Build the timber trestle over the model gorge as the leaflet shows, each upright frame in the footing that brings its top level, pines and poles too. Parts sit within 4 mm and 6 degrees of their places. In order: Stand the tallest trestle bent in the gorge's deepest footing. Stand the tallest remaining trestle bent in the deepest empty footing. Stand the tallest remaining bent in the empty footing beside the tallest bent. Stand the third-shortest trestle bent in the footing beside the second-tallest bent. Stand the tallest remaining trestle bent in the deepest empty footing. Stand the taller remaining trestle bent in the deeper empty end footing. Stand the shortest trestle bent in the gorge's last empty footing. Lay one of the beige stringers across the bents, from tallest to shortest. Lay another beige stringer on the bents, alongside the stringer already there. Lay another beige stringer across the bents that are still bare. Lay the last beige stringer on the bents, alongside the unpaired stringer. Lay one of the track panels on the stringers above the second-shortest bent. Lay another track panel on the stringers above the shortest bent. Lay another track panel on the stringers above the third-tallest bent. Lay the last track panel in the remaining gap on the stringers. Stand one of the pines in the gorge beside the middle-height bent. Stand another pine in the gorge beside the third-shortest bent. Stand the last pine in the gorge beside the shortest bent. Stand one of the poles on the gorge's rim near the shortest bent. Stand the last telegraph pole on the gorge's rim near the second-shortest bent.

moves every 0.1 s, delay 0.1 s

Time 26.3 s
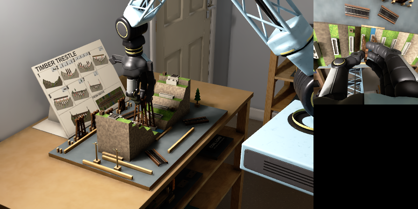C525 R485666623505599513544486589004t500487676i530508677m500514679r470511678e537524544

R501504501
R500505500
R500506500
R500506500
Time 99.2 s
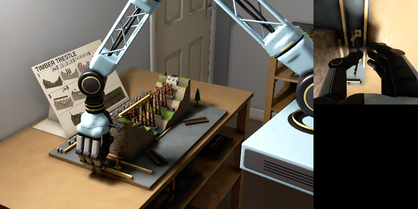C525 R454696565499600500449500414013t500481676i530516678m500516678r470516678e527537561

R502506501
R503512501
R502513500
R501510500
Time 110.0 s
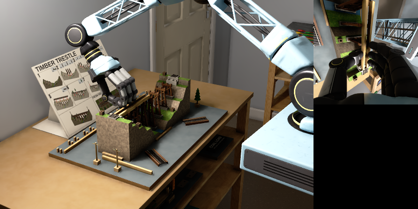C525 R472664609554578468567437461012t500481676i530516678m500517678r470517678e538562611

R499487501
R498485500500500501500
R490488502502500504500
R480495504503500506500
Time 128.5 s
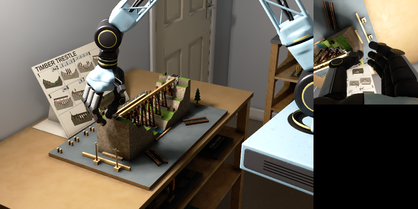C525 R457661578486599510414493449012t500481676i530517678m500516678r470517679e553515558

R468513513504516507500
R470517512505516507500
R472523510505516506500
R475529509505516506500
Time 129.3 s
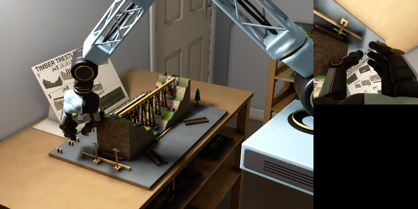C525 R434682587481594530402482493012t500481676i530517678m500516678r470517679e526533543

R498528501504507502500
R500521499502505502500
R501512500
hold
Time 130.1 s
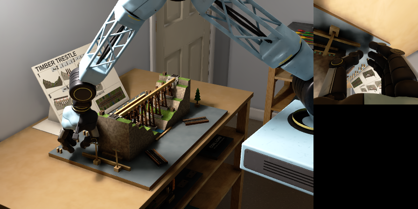C525 R433693588481592535402479502012t500481676i530517678m500516678r470517679e517543533

R488501501
R496500501
hold
hold
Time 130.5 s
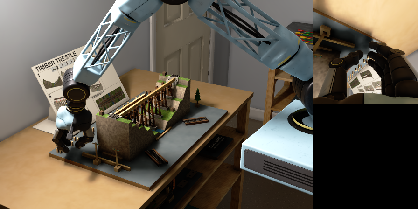C525 R429693588482592535402479502012t500481676i530517678m500516678r470517679e515546535

R500507500
R501512500
R501512500
R501509500
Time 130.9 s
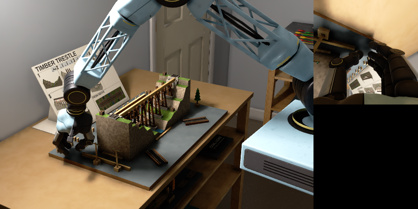C525 R429697588481592535402479502012t500481676i530517678m500516678r470517679e514548534

R502504499
R504501498
R507500498
R510500497501501500500
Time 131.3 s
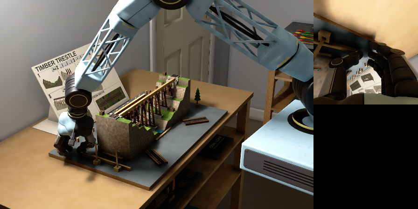C525 R430698587481592535402479502012t500481676i530517678m500516678r470517679e513549534

R512500497501502500500
R514500496500502500500
R515500496500502500500
R516500496500502499500
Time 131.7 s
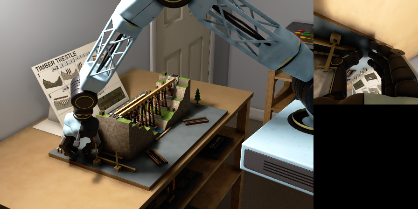C525 R435698586482592536402479505012t500481676i530517678m500516678r470517679e515547530

R515500494500503499500
R516500495500503500500
R516500496500502500500
R516500495500502500500
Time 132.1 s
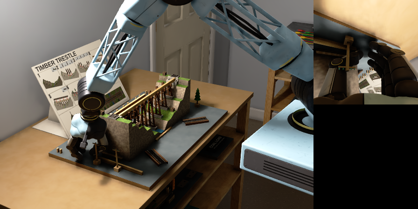C525 R442699584484592537403479508012t500481676i530517678m500516678r470517679e516544527

R515500495500502500500
R514500495500502499500
R513500495500502499500
R510500496500502500500
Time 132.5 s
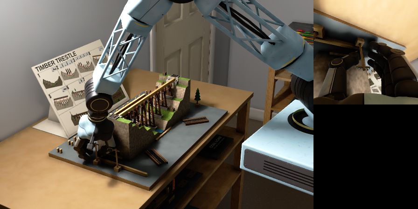C525 R449699582485592537403479511012t500481676i530517678m500516678r470517679e518542523

R507500498
R502498500
R499492501
R499488500
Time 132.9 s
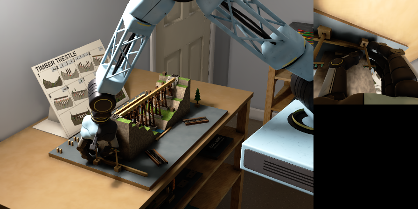C525 R451698581485592537403479512012t500481676i530517678m500516678r470517679e519541521

R500491500
hold
hold
R500492500
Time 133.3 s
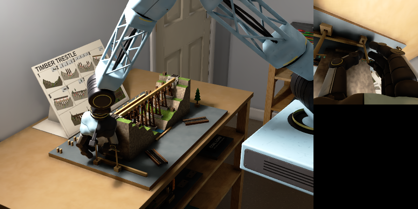C525 R451695581485592537403479512012t500481676i530517678m500516678r470517679e521539522

R500484500
R501476500
R501471500
R501463500
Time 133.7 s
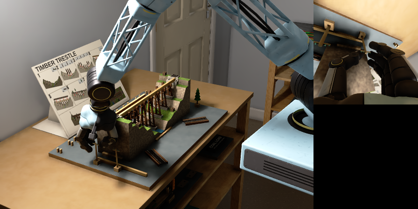C525 R451687581485592537403479512012t500481676i530517678m500516678r470517679e525535523

R502458500500499500500
R505456498498495499500
R509459496497490498500
R513466494496486498500
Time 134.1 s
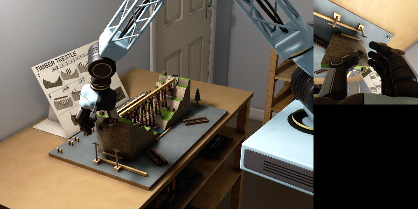C525 R452669580484592535402480507012t500481676i530517678m500516678r470517679e536524526

R516474491495483498500
R519485488494483497500
R521494487494483496500
R521503487494482496500
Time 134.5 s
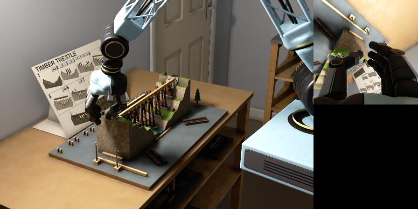C525 R460660576479595524403483485012t500481676i530517678m500516678r470517679e551513536

R520509487495482496500
R519513488495483496500
R517515488495482495500
R517516489495482495500
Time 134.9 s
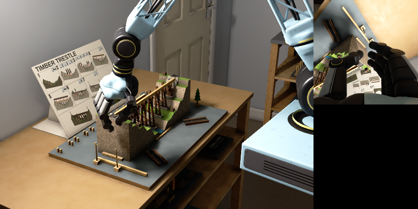C525 R468664570480597513409487460012t500481676i530517678m500516678r470517679e557511545

R516516490496483495500
R516517490496483494500
R516518489497482494500
R515520490497482495500
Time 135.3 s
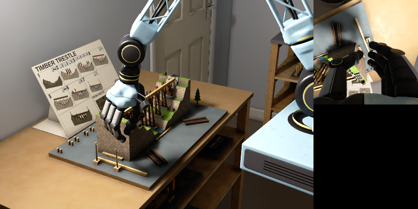C525 R475671565486599504422491438012t500481676i530517678m500516678r470517679e557512554

R514522490498483495500
R513526491498483494500
R512528491498483494500
R510530494499488496500
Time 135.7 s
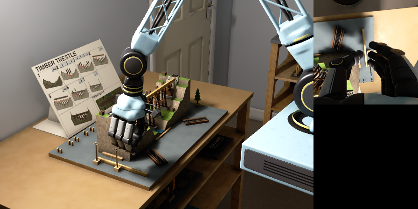C525 R481681561494600498441495420012t500481676i530517678m500516678r470517679e552516560

R508531495500493498500
R504527496500497499500
R502521499
R501511501
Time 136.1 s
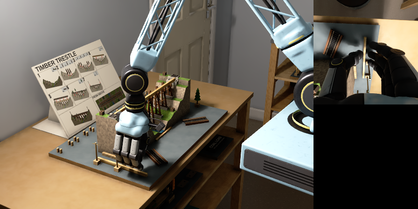C525 R484694559498600498449497414012t500481676i530517678m500516678r470517679e543523564

hold
hold
R500500500
hold
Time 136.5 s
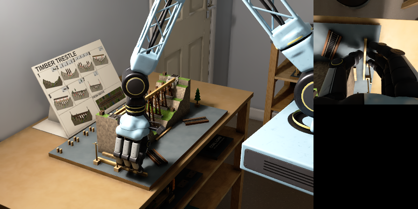C525 R484695559497600498448497414012t500481676i530517678m500516678r470517679e541525564

R500503500
R500509500
R500512501
R500511501
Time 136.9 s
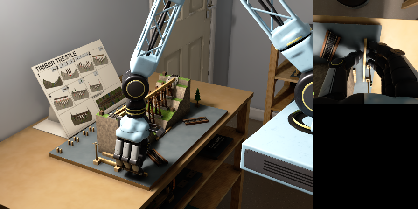C525 R484698559497600497448497414012t500481676i530517678m500516678r470517679e540526564

R501507501
R501503500
hold
R500501500
hold
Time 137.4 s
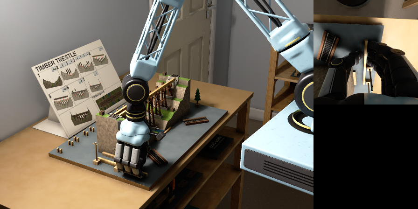C525 R484701559497600498448497414011t500482676i530517678m500516678r470517679e538528564

hold
R500500499
R499500499
Rt500499501
R500500499
Rt500499500
hold
Rt500504500i500496500m500496500r500495500
Rt500506500i500494500m500495500r500494500
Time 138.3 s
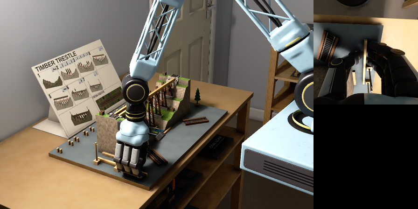C525 R484700559497600498448497414013t500480676i530517678m500516678r470517679e538528564

Rm500495500r500494500
Rt500506500i500494500m500494500r500493500
Rt500501499i500494499m500494499r500498499
Rt500504498i500498499m500499499r500498499
